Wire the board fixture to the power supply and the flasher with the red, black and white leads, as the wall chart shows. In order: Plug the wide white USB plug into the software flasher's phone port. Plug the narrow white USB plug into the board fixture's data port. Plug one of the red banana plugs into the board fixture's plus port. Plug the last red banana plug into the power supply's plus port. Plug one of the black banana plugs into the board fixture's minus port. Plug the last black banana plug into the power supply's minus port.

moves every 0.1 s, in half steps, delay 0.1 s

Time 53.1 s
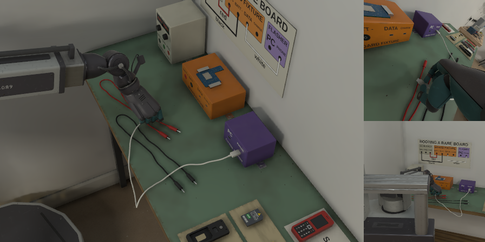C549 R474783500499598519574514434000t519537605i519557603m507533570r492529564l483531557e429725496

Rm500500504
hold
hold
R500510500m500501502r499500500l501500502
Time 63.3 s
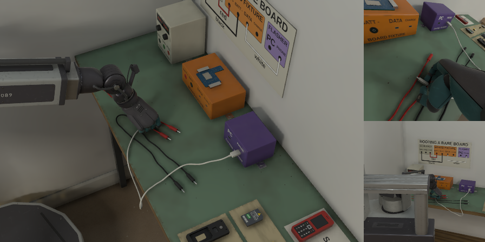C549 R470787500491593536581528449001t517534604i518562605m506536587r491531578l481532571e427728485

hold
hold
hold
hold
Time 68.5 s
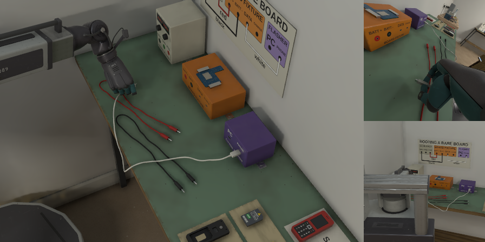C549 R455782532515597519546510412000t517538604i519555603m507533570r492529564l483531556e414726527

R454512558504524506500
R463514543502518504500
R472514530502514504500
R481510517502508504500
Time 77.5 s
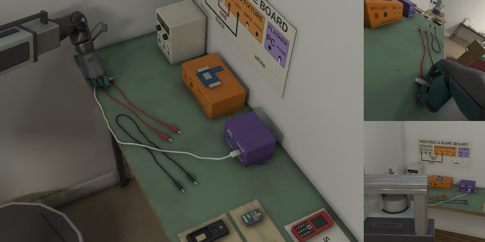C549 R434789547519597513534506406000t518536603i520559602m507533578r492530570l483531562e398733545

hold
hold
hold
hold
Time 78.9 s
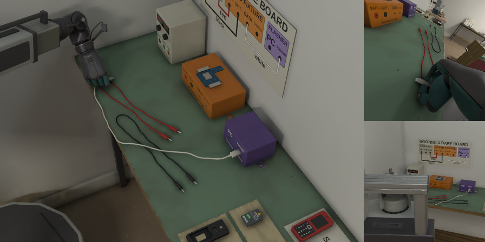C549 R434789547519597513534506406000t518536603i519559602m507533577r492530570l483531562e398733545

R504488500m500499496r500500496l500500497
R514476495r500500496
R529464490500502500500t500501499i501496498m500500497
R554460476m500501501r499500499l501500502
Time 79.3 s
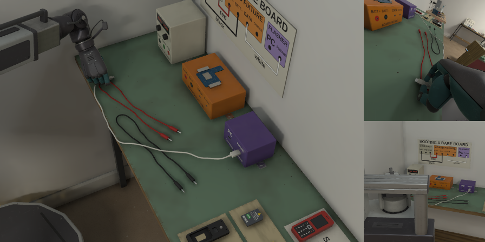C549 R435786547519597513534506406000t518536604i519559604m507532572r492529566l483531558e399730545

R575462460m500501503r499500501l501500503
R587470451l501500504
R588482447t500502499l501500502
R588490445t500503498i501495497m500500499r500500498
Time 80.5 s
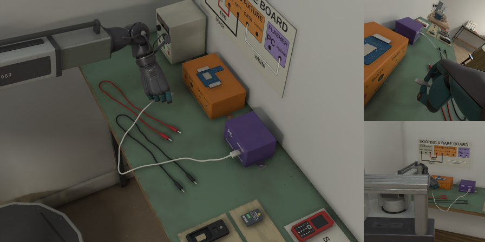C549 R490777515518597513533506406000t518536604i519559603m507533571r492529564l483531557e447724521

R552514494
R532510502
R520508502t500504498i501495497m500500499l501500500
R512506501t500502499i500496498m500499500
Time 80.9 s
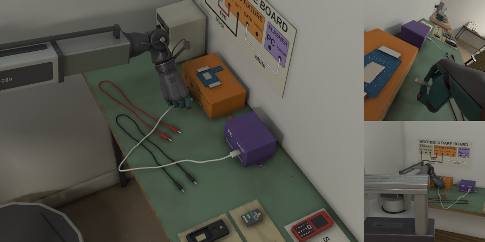C549 R502780512519597513533506406000t518536604i519559603m507533571r492529564l483531557e458726520

R506504502t500501499i500497499m500500502r499501500l501500503
Rm500500504r499501502l501500504
Rm500501504l501500504
Ri501496498m500500504r500500502l501500503
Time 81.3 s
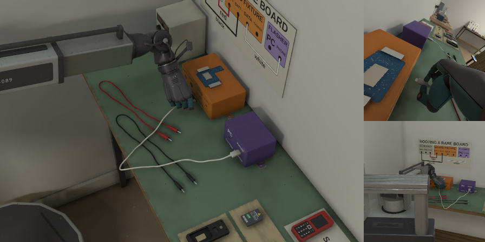C549 R504781513519597513533506406000t518536604i519559604m507533572r492529565l483531558e460727520

hold
R502500502
R508498505500496500500
R513496511500492500500
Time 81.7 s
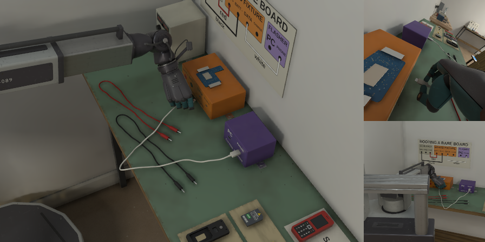C549 R504781513519597513533506406000t518536604i519559604m507533576r492529568l483530560e460727520

R511496509500492500500
R507498508500494500500
R504498504
hold
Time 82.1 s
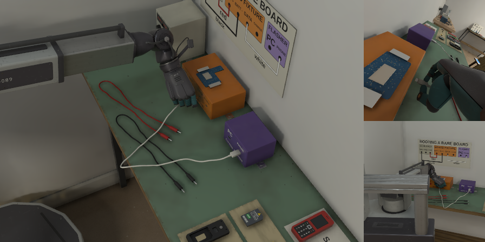C549 R506780515518597514538506408000t518536604i519559604m507533576r492529568l483530561e461727521

hold
hold
R502500502t500503498i501494496m500500499r500500499
R504498502m500500497r500500497l501501499
R506498504t500504498i501493496r500500496l501501498
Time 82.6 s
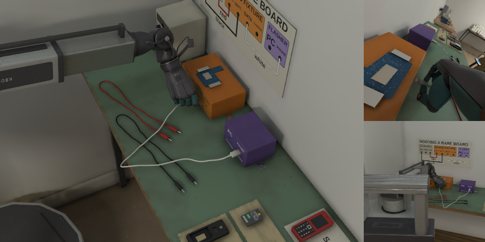C549 R506780515519597514538506408000t518536604i519559604m507533575r492529568l483530561e461726521

R508498503m500500497
R508500503m500500497r499500496l500500498
R506500504
R506500504
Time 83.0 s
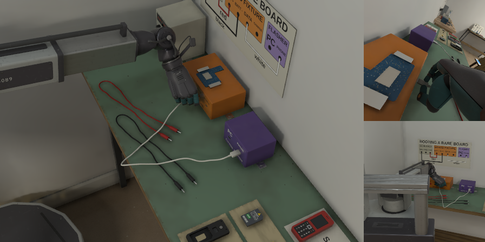C549 R508780516518597514538506408000t517536604i519558604m507533571r492529564l483531557e463726522

Rt501506497i502493496m500500499
Rt501507497i501492495
Rt502508496i502491494
Rt502509496i502490494
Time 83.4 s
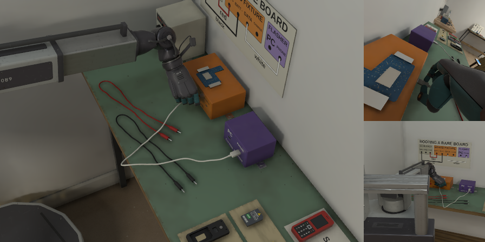C549 R508780516519597514538506408000t517536604i519558603m507533570r492529564l482531557e463726522

Rt502510495i502489494
Ri502489493
Rt502511494
hold
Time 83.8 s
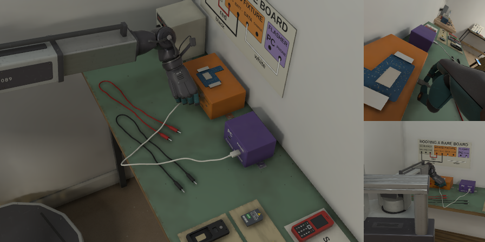C549 R508780516519597514538506408000t517536604i519558603m507533570r492529564l482531557e463726522

R500502500
R498502498
R496502496
R494502494t501507496i501492495m500500499
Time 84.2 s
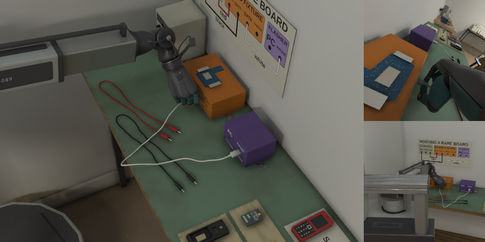C549 R507780515519597514538506408000t518536604i519558603m507533570r492529564l482531557e462726521

R494500496t501504498i501495497l501500500
R498500498
hold
hold
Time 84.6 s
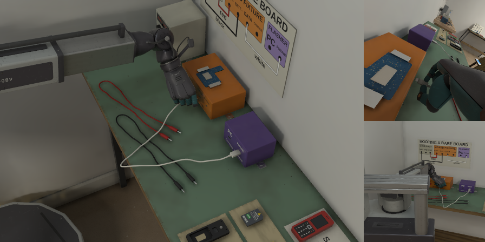C549 R506780515519597514538506408000t518536604i519559603m507533570r492529564l482531556e461726521

hold
R502502500
R504502502
hold
R506500504
R508500503
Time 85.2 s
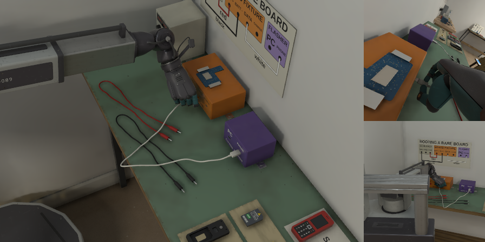C549 R507780515519597514538506408000t518536604i519559603m507533570r492529564l482531556e462727521

R506500504
R504500502
R504500502
R504502502t500506497i501493497r500500499
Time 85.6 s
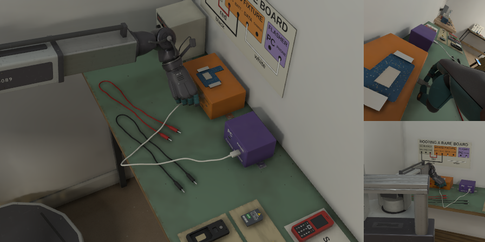C549 R508780515519597514538506408000t518536604i519559603m507533570r492529564l482531556e463726521

R504502502t501507496i502492496
Rt501508496i502491495
Rt502509495i502490494
Rt502510495i502489493
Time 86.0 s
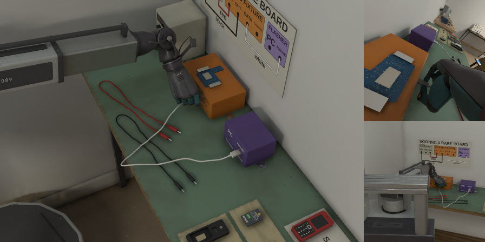C549 R508780515519597514538506408000t517536604i520559604m507533570r492529564l482531556e463727521

Rt502511494i502489493
Ri500489493
hold
hold
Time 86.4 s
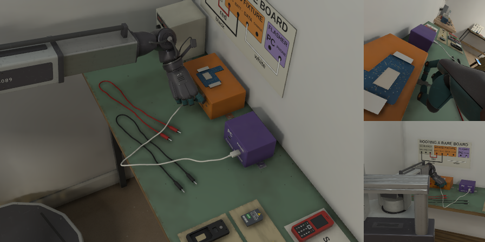C549 R508780515519597514537506407000t517537604i525557603m507533570r492529564l482531556e463727521

hold
R502500504t503512492i498487491l501500501
R504500506t504514491i499485490
R506500506500502500500t504515490
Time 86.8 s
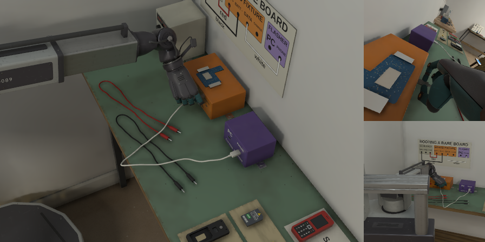C549 R508780515519597514538506408000t517537604i523558603m507533570r492529564l483531556e463727521

R506500504
R508500503i503486491
R508502503
R508502503500502500500
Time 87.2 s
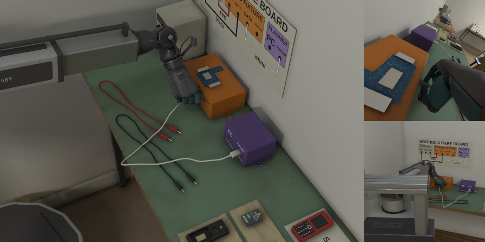C549 R509780516519597514537506407000t517537604i519558603m507533570r492529564l483531557e464726522

hold
hold
R508504501
hold
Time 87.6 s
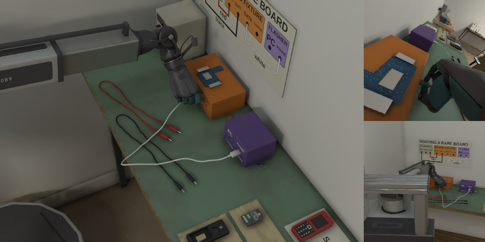C549 R509780516519597513536506407000t516537604i519558603m507533570r492529564l483531557e464726523

R508504501
R510506501
R510504503
R510504503
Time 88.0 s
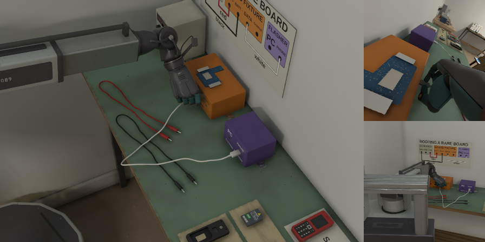C549 R509780516519597514536506407000t516537604i519558603m507533570r492529564l483531557e464727522

R510504503
hold
hold
R510504505t507515491
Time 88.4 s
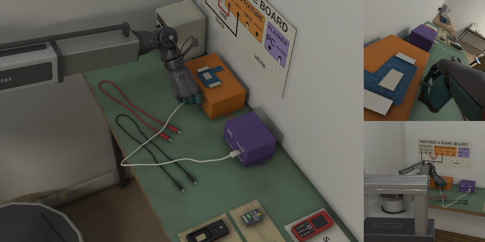C549 R509780516520597514536506407000t515537604i519558603m507533570r492529564l483531557e464727522

hold
R508502505
hold
R508500505498500502500
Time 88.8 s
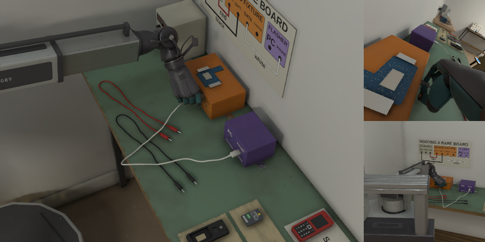C549 R510780516520597514536506407000t517537604i519558603m507533570r492529564l483531557e465727523

R508500501
R510502501
hold
R510504501
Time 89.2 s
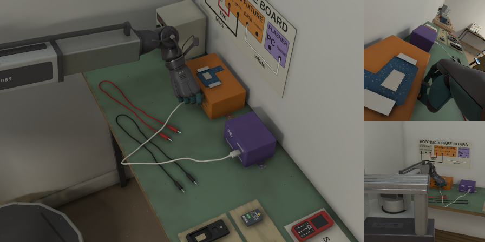C549 R510780516519597513536505407000t517537604i519558603m507533570r492529564l483531557e465727523

R510506501
R508506503
R508504503
hold
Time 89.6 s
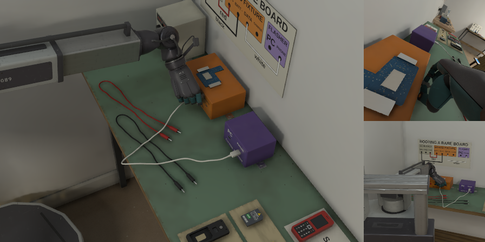C549 R510780516519597513536505407000t517537604i519558603m507533570r492529564l483531557e465727523

R508502503
hold
hold
hold
R502502500
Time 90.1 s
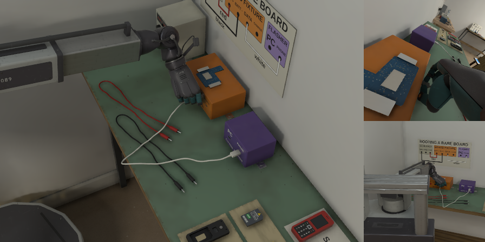C549 R510780516519597513536505407000t517537604i519558603m507533570r492529564l483531557e465727523

R496502498
hold
hold
hold
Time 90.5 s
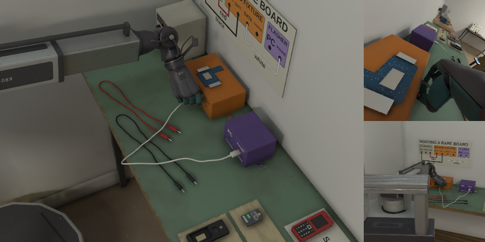C549 R509780516519597513536505407000t519536604i519558603m507533570r492529564l483531557e464727523

Rt502508495i501493496
R504502500t499500500i500501500r500500501l501500500
Rt500499500r500500501l501500500
R502500500r500500499l499500500
R498492498t501498500i500500499r500500499l499500500
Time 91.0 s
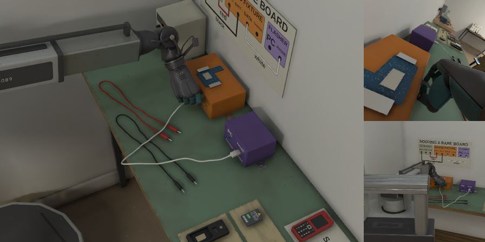C549 R510780516519597513536505407000t518536604i519560604m507533570r492529565l483531557e465727523

R492484495i500501500l500501500
R481472489t500495500i499504501m500500501r500500501l501500501
R473466486t500492500i499508502m500501508r499501505l501500506
R473472488t499493500m499502509r499500506l500500509
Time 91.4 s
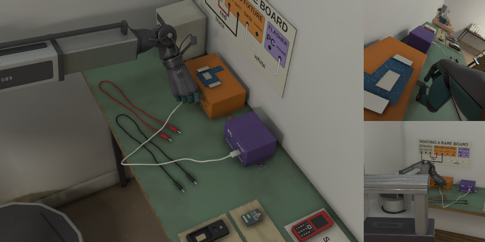C549 R507777515519597513536505407000t519533604i519561604m507533570r492529564l482531556e462724521

R481484491t499497500i499505501m499502509l500500508
R490492495m499503508r500500506l500501507
R494496496m500502507r500500505l500502504
R498498498m500501506l500502504
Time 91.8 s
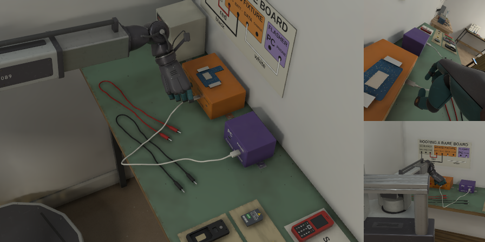C549 R503772513519597513536505407010t518527604i518568605m506535580r492529572l482531565e458720519

Rm500501504r500501503
R500500500
Rl501500501
Rr500501501l501500502
hold
